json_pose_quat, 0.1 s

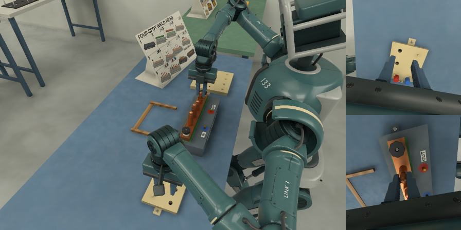R 353 -76 128, 0 0 -100, -100 0 0, 15. L 329 402 121, 0 1 -100, 100 1 0, 35. Base. Camera 184 723 736, 26 -69 -68, -94 -35 -1
{"right": {"position": [0.353, -0.076, 0.128], "rotation": [0.002, 0.707, -0.707, -0.002], "gripper": 0.015}, "left": {"position": [0.329, 0.402, 0.121], "rotation": [0.005, -0.705, -0.709, -0.003], "gripper": 0.035}, "base": [0.000, 0.000, 0.000]}

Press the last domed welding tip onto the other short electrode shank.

{"right": {"position": [0.353, -0.076, 0.120], "rotation": [0.001, 0.707, -0.707, -0.001], "gripper": 0.000}}
